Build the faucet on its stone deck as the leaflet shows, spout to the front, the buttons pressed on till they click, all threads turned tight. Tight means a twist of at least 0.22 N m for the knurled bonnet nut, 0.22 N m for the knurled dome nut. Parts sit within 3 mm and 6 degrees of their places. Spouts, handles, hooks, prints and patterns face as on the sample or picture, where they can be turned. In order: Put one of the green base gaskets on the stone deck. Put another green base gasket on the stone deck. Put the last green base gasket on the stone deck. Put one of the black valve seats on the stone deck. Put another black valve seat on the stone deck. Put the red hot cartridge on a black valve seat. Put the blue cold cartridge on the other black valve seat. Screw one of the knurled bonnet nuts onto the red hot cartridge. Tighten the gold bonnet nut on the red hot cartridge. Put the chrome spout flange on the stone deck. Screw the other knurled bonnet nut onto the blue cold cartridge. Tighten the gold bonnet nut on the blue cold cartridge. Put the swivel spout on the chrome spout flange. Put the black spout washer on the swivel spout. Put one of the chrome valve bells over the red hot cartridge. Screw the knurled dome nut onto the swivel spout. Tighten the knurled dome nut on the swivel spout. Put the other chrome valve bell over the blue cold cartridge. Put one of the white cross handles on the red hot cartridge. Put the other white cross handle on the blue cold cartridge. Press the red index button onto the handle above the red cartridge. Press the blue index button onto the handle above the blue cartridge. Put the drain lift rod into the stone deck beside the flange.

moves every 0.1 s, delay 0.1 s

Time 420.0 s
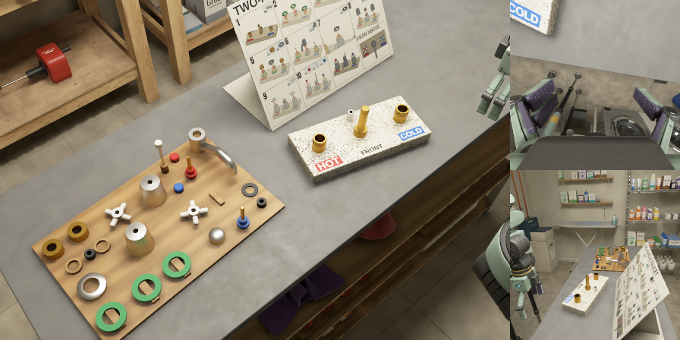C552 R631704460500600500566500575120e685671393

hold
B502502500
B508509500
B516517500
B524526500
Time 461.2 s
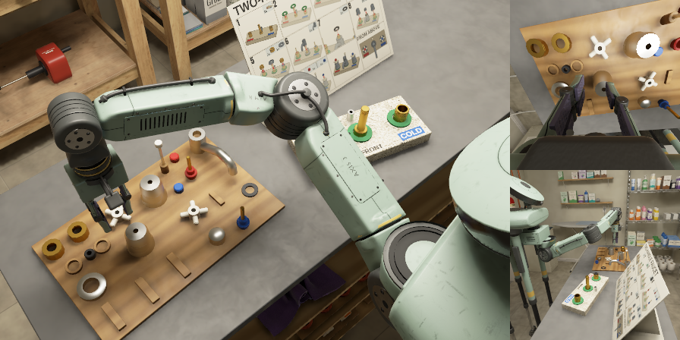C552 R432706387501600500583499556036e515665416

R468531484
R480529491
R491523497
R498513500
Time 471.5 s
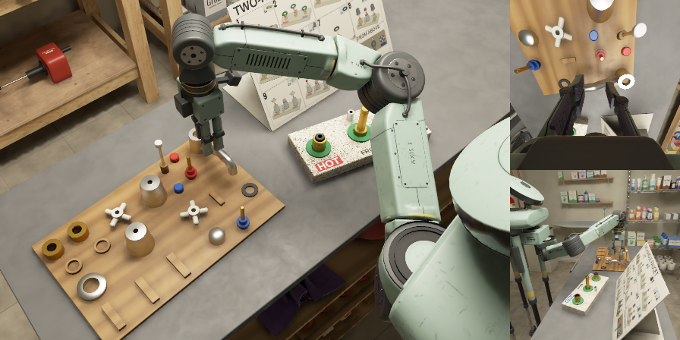C552 R472704431500600499441501581036e561668433

R478509493500493501500
R489505497
R496502499500499500500
hold
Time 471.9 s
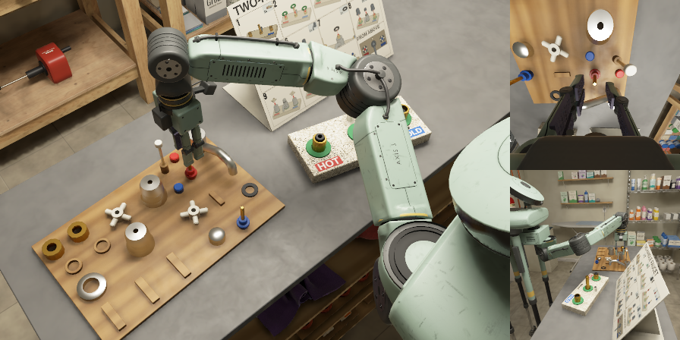C552 R464707429500600500434500575036e551669433

hold
R501500501
hold
R501500501
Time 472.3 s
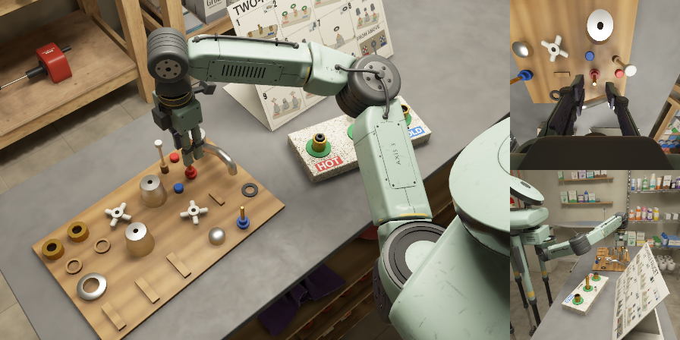C552 R464707429500600500434500575036e551669433

hold
hold
R501500500
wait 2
R500511500
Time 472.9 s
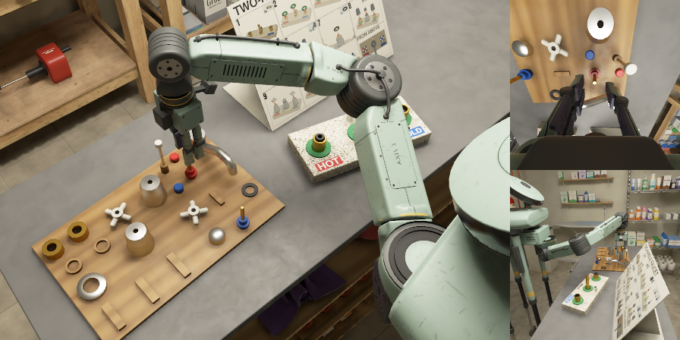C552 R464707429500600500434500575036e551669433

R500523500
R500530500e504513505
R500531500e504513505
R500525500e503511504
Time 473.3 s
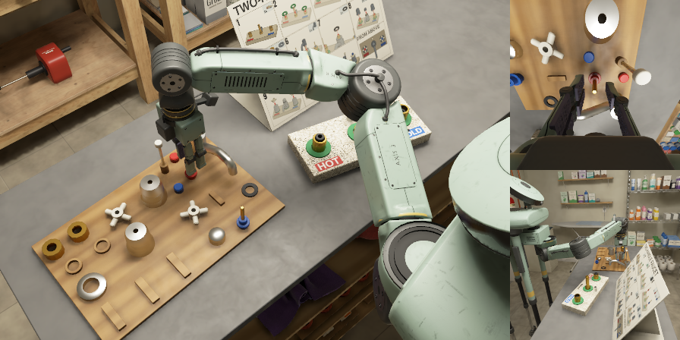C552 R464717429500600500434500575036e552673435

R500518499500500500472e502508503
R499509500
R500504500
hold
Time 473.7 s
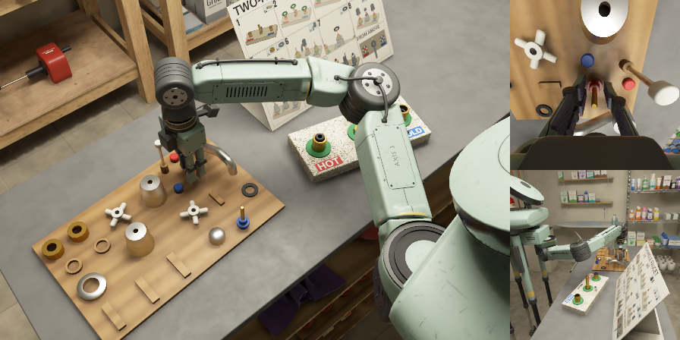C552 R464723429500600500434500575026e553677436

hold
hold
hold
R500491500
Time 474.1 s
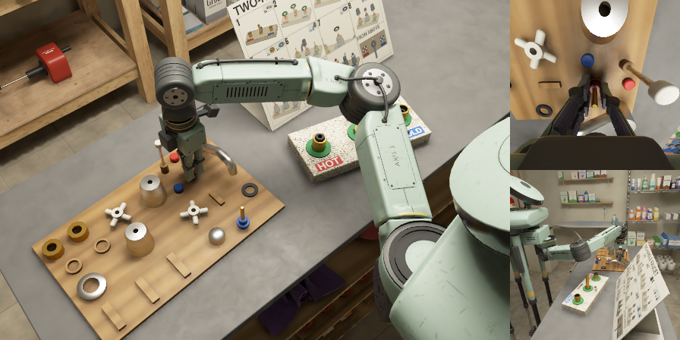C552 R464723429500600500434500575016e553677436

R500479500
R502463500e499482494
R506455501e502477492
R520456504e515479494
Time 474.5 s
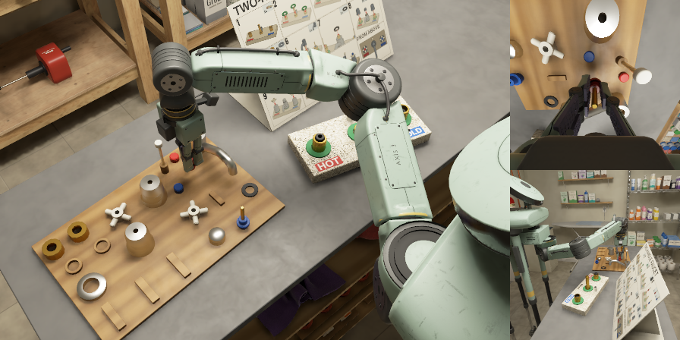C552 R465712429500600500434500575016e552673435

R535465507e529486497
R546476511e541493499
R552485511e547498499
R553493511e548504499
